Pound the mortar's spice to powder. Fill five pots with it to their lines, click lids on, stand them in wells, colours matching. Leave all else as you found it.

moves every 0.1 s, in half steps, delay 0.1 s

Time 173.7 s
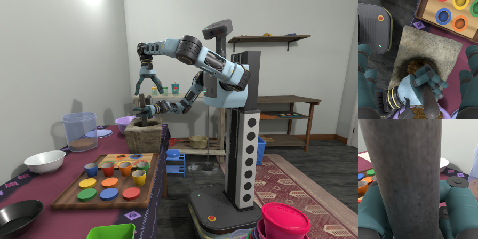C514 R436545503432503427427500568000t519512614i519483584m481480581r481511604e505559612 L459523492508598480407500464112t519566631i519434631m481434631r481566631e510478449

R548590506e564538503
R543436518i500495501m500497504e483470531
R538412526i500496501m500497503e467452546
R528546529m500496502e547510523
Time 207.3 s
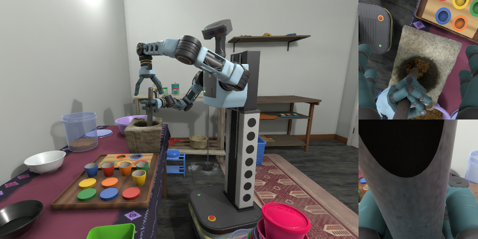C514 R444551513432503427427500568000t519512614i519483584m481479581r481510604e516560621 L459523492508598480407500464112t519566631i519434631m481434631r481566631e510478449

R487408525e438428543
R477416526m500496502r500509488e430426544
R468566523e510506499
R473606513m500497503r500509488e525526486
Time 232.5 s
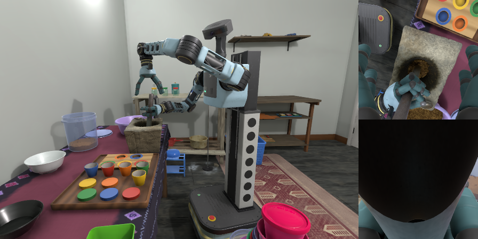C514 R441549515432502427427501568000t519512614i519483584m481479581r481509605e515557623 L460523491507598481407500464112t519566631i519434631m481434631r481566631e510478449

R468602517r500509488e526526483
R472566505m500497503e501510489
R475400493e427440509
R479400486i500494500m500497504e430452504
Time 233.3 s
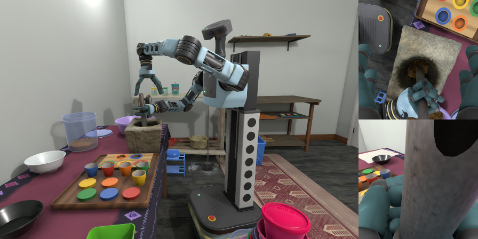C514 R431557514432503426426501568000t519512614i519483584m481479581r481509605e513561617 L460522492507598480407500464112t519566631i519434631m481434631r481566631e510478449

R500434460i500494499m500499506e445474486
R503580457e519540448
R519560460e512530465
R529406467i500494500m500499506e449466491
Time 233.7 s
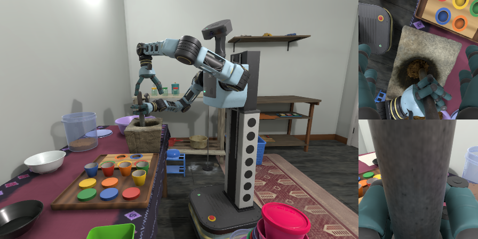C514 R431556508432503427427500568000t519512614i519483584m481480581r481510604e510562612 L460523492507598480407500464112t519566631i519434631m481434631r481566631e510478449

R536446469i500494499m500499506r500508488e473486496
R538586473e554546466
R543560484i500494500m500498505r500508488e538532488
R547402497i500495501m500498505e463466516
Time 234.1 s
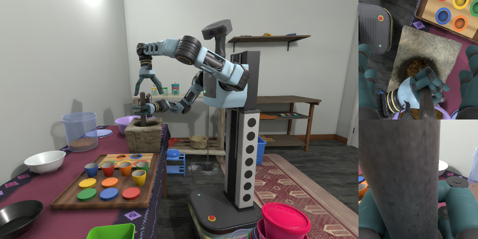C514 R436556503432503427427500568000t519512614i519483584m481480580r481511604e511564609 L460522492507598480407500464112t519566631i519434631m481434631r481566631e510478449

R546446506i500494499r500508488e488480527
R544588511e570534503
R540560521i500495501m500498504e547516523
R532386528i500496501m500497504e453444543
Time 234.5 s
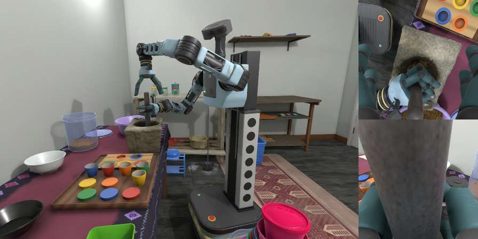C514 R442556505432503427427500568000t519512614i519483584m481480581r481511604e516565612 L460523492507598480407500464112t519566631i519434631m481434631r481566631e510478449

R524316524m500497503e408414546
R519352513504498499500e421428530
R516436505m500496503e460462513
Rm500496502e480482504
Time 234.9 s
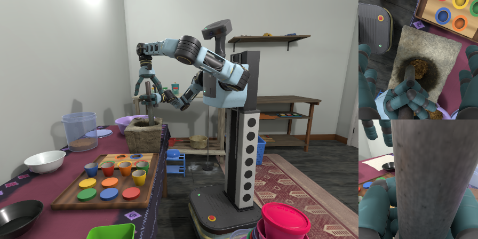C514 R445534508432503427427500568000t519512614i519483584m481480581r481511604e505555618 L459523492508598480407500464112t519566631i519434631m481434631r481566631e510478449

hold
R504490499
Rm500495501
R504552505503500497500
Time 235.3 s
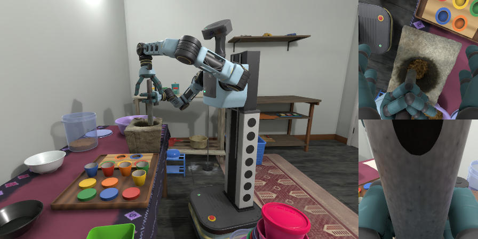C514 R445533508432503426426500568000t519512614i519483584m481480581r481510604e505555618 L459523492508598480407500464112t519566631i519434631m481434631r481566631e510478449

R503676516e600562497
R507706527e618564500
R502538533e517488534
R500398534e434422555
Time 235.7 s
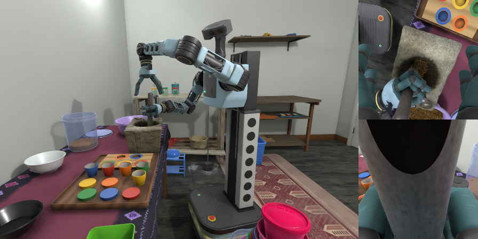C514 R445554511433502426426500567000t519512614i519483584m481479581r481510605e519563618 L460522492507598481407500464112t519566631i519434631m481434631r481566631e510478449

R484488535m500496502r500509488e478464536
R483614531e546520500
R478552522m500497503e506494511
R477386514m500497504e416418533
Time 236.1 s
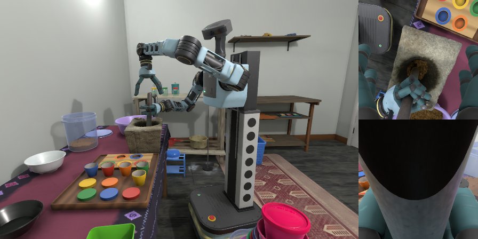C514 R441554516433501426426500567000t519512614i519483584m481479582r481509606e518560621 L460522492507598480407500464112t519566631i519434631m481434631r481566631e510478449

R467442509m500498504r500509488e434446523
R464588505r500509488e509522476
R473584494e505524475
R479416481m500499506e432450499
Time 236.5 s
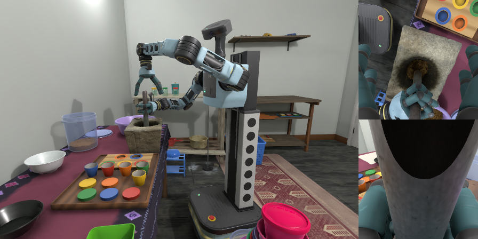C514 R434555517432502426426501568000t519512614i519483584m481479581r481509605e514559621 L460523492507598480407500464112t519566631i519434631m481434631r481566631e510478449

R483410472i500494500
R477558468i500494499
R491594465i500494500m500499506r500509488
R503442463i500495501e453480477
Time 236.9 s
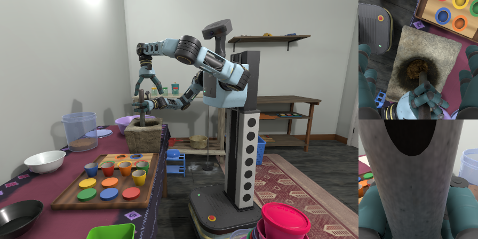C514 R430555512432503426426500568000t519512614i519483584m481480581r481510605e510559616 L460523492507598480407500464112t519566631i519434631m481434631r481566631e510478449

R516412459i500494500e444468489
R518554457i500494499m500499506e517536455
R528592464m500498505r500509488e536548461
R534440474i500495501e468482491
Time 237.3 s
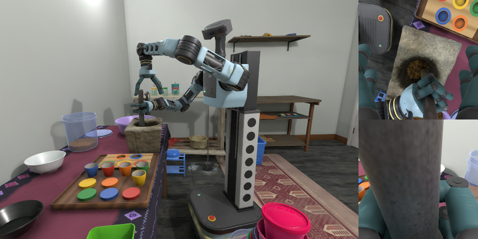C514 R432555505432503426426500568000t519512614i519483584m481480581r481511604e509562611 L460523492507598480407500464112t519566631i519434631m481434631r481566631e510478449

R543414482i500494499m500498505e461470510
R541554485r500508488e545532483
R548590493e561540493
R544434507501500497500i500495501m500497504e481476521
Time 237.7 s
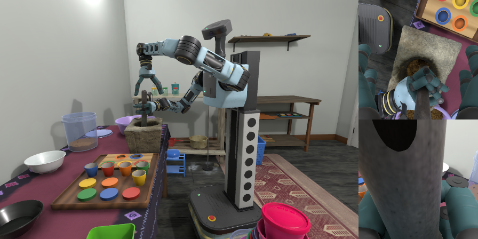C514 R438555503432503426426500568000t519512614i519483584m481480581r481511604e512564610 L460523492508598480407500464112t519566631i519434631m481434631r481566631e510478449

R543412518i500494500m500497504e469460540
R537558524i500495501r500508488e554518518
R534590529e565522525
R522434537i500496501m500497503e477454545
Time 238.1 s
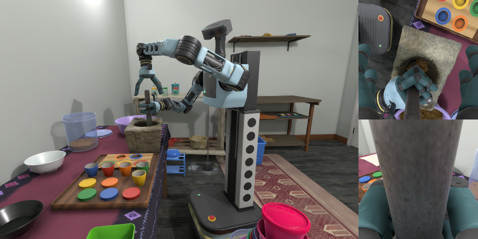C514 R444555506432503426426501568000t519512614i519483584m481480581r481511604e516564614 L460523492508598480407500464112t519566631i519434631m481434631r481566631e510478449

R515408539504500499500m500496503e458438558
R502546539m500496502e536500526
R502608537e560520516
R491470532m500495501e478458536
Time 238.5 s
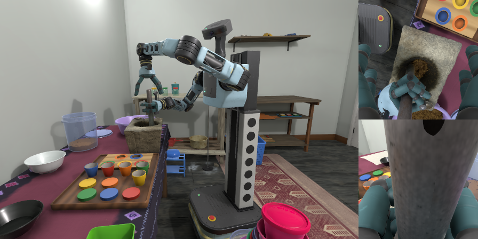C514 R444554512432502426426500568000t519512614i519483584m481480581r481510605e518562619 L460523492508598480407500464112t519566631i519434631m481434631r481566631e510478449

R485388530m500495501e424414552
R471502528r500509488e480474521
R471618522r500509488e539530485
R473540509m500496502e494498500
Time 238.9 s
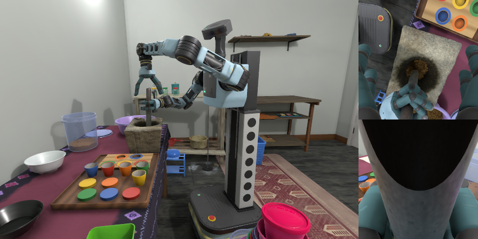C514 R439553517432502426426500568000t519512614i519483584m481479581r481510605e516558623 L459523492508598480407500464112t519566631i519434631m481434631r481566631e510478449

R477376499m500496502r500509488e412420522
R477404493i500494500m500496503r500509488e427442515
R474530492i500494499m500497503e492510482
R480666490i500495501e556576444
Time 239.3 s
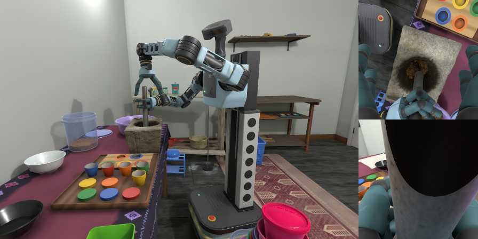C514 R434546516432503427426500568000t519512614i519483584m481479581r481509605e509554623 L459523492508598480407500464112t519566631i519434631m481434631r481566631e510478449

R485556480m500497504e500526468
R491386471i500496501m500498504e415434502
R492424463i500494499m500498505e432460492
R492578461r500509488e513540448
